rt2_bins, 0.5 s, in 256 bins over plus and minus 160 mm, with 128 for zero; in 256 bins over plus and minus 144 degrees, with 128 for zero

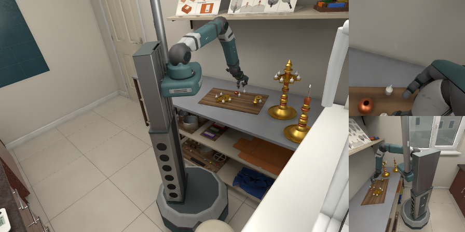R 417 513 103, -16 27 -95, 86 50 0, 15, tips 15 25 124, 15 68 126, 6 43 74. Base. Camera 244 -1036 865, -21 82 -53, 98 15 -15

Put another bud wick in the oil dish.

0 122 137 82 128 128 129 216 128 128 128 128 128 128 128 128 128 128 128 128
